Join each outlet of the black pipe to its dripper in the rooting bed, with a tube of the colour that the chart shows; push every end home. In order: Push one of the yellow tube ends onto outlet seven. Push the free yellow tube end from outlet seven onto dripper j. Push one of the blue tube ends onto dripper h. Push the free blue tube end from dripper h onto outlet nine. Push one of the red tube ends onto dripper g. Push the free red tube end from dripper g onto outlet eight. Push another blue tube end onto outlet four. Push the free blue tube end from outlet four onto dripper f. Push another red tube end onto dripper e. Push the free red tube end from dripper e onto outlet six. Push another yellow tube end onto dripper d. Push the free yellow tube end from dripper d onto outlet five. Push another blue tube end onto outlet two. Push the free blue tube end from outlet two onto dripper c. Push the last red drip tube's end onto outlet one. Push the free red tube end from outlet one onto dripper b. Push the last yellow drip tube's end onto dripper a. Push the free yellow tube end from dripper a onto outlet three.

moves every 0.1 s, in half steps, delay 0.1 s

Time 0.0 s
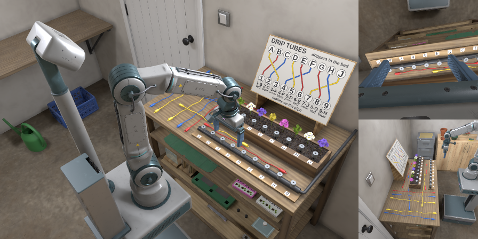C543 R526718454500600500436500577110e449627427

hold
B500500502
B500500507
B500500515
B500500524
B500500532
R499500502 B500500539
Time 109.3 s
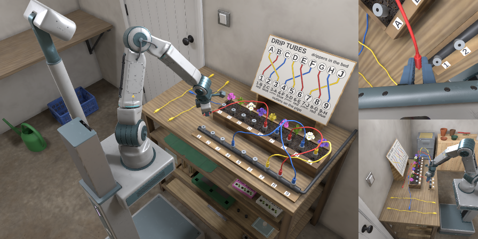C543 R511757536508595530510530405012e445638516

R529420407536458492500
R524454391530464490500
R517488379525470486500
R511522377520476480500
R509544377517482473500
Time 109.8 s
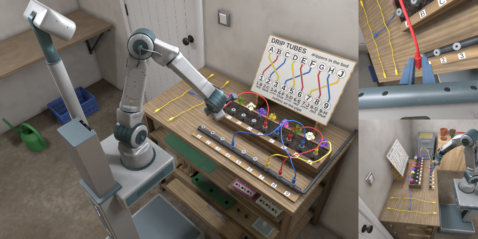C543 R518740511501581558544552427013e455633497

R512554380515486466500
R523554381512490460500e607550462
R551546391511494451500e610560449
R579538407513496442500e606566437
R605522436515498436500e591566433
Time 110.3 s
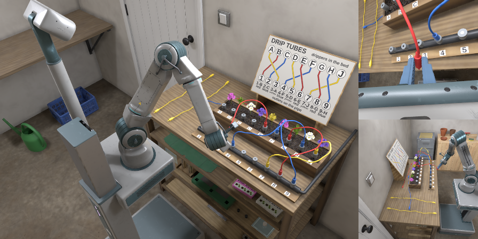C543 R524752481518570569567543439013e481644488

R619508461517498433500e577566440
R620500482517496433500
R613502489518494436500
R586524494514494453500
R556544499509496472500
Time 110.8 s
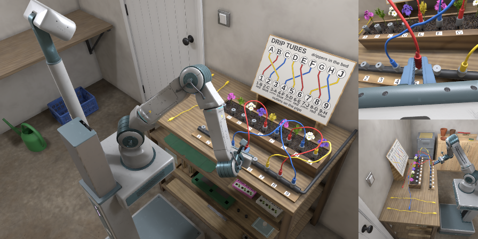C543 R552755471546541579584509446012e501662473

R526546505
R509532504
R500516503500500500500
hold
hold
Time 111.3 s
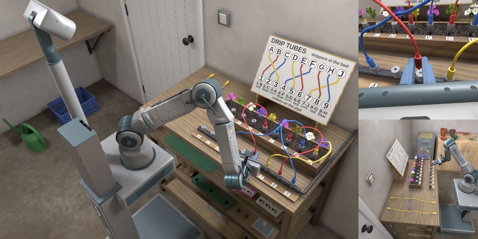C543 R559763471549531581585500448013e509673468

hold
R500500500
hold
R500502500
R503510502504500498500
R508520503505500496500
R506528502
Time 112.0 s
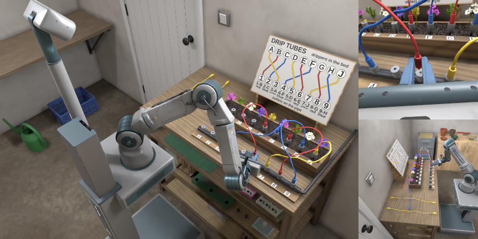C543 R560765471550530582586500448013e509674467

R503528500
R500526500
R502524501499500502500
R502528501
R502530501495500504500
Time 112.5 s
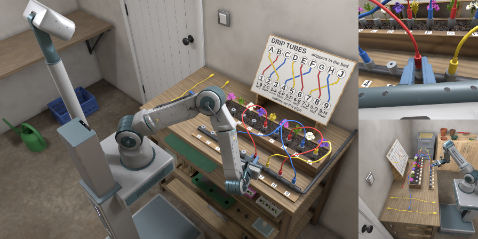C543 R560770471550527582586500448013e512680466

R502524501
hold
hold
hold
R502508501
R502498501
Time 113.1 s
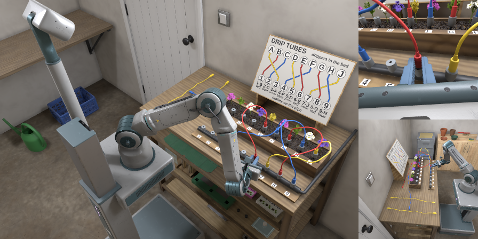C543 R560771471550526583586499449013e513681465

R502496501
hold
hold
R500496500500500500518
hold
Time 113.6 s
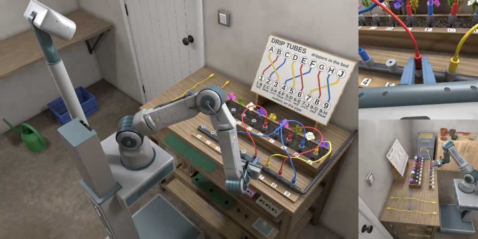C543 R560771471549530582586500449013e512679466

R500498500
hold
R498500499
R493494490
R482484477499502502500
R459474462493502510500
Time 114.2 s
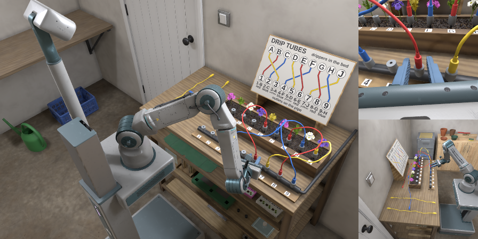C543 R560770471549530582586500449031e511678466

R433466456482502521500e468442516
R410466471469502535500e450418548
R396470493461502546500e434404576
R389476525459500552500e418402598
R393482550458500554500e404410613
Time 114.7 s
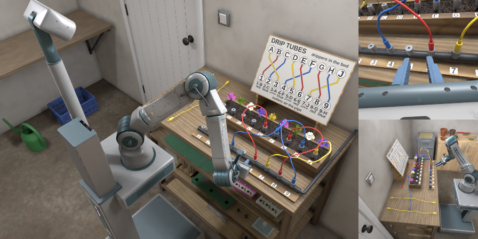C543 R543762463542555573583509445031e501662473

R406490577456498552500e394424620
R417494595458496551500e391440621
R428498608459494549500e397460616
R435500611461494546500e406480610
R438500614465494541500e413496605
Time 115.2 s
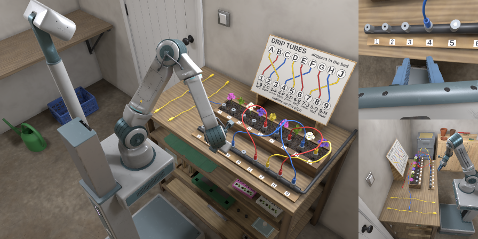C543 R518760485505590544576525440031e472644507

R440500612465494537500
R440502612468496533500
R440502612469498529500
R440502612471498526500e427530583
R438500611472500521500e426534577
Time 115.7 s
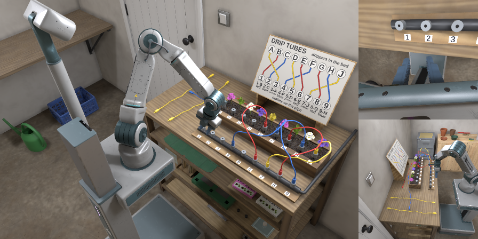C543 R504760511478596519571529435031e456647526

R438502611473502517500e426534567
R441502610473504513500e427534558
R441502610474504508500e429538552
R438502611475506507500e432540549
R435504608475508504500e435542544
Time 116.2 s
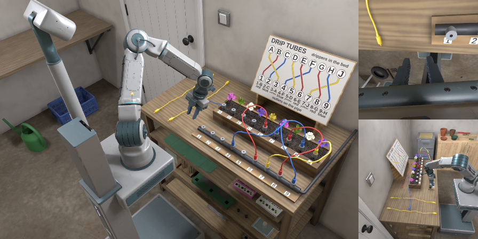C543 R488760539465594495566521428031e437656543

R434512603475508504500e440546540
R430532585474508501500e444552538
R428548561477510501500e448554536
R436556530483508500500
R448554506488506499500
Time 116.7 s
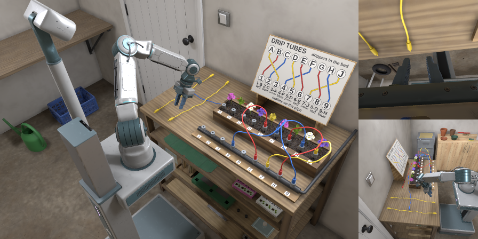C543 R469767563462589476560504420031e419670555

R465542497
R481526496497502500500
R491512498
hold
hold
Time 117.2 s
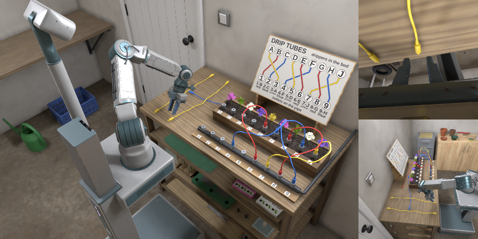C543 R462775562462588472558500419031e416673556

hold
R500514497500498500500
R496528495
R495540494500498500500
R496544495
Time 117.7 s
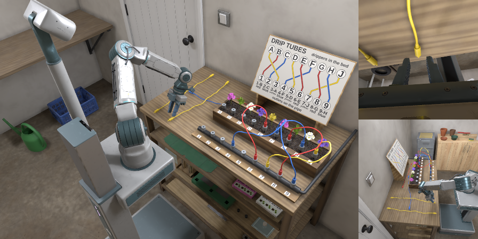C543 R462779562462588472559500419031e417675557

R497538498
R498528499
R500514500e495512506
hold
hold
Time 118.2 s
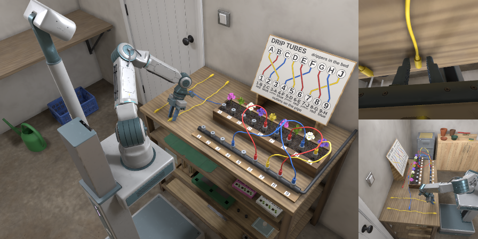C543 R461786561462588472559500420031e417680560

R500500500500500500470
hold
hold
hold
hold
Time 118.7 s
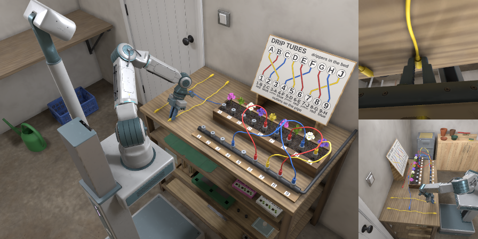C543 R461786561462588472559500420013e417680560

hold
R500486497
R503468492
R513448472495504496500
R528436446490508493500
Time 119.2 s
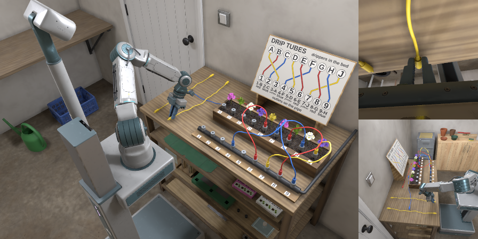C543 R462780559463588472559499419013e416676558

R542434419486510489500e495466479
R550440402482514487500e499474484
R553444395482516484500e504480488
R554444393483516483500e508480489
R555444392486514482500e511480488
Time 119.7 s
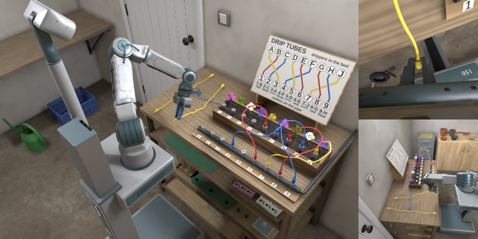C543 R474765536469588464547482414012e417668553

R557444393487514480500e515480486
R558444394490514480500e518478486
R565444399494512478500e523478485
R580444415499512474500e532480487
R597448440503512470500e542486491
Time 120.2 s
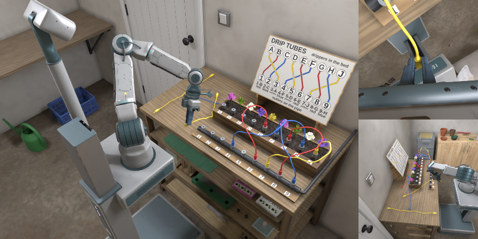C543 R488752512479590462533470411012e421664550

R610458482505510466500
R617472524509510462500
R613486559512508457500
R605494580514508453500
R599500591518508449500
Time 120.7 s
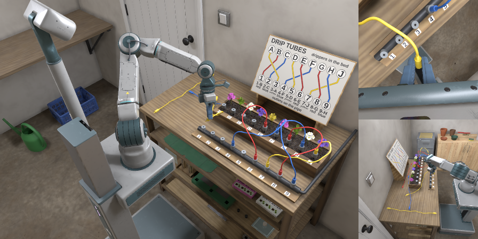C543 R515745515506595470515469406012e430663550

R598502592519510444500
R603504579518510439500
R610504559519512434500
R614504524517512433500
R610502492513514435500
